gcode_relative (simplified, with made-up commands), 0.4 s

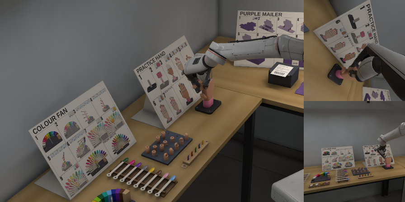R 694 156 153, 24 -44 -86, 90 44 2, 4, tips 22 48 177, 23 81 179, 9 64 89, -14 61 79, -31 60 72. Base. Camera -857 1221 1200, 76 -40 -51, -49 -87 -6

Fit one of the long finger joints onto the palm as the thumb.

G91 G1 X-0.3 Y0.3 Z-21.9 A0.0 B0.0 C0.0 S0.0
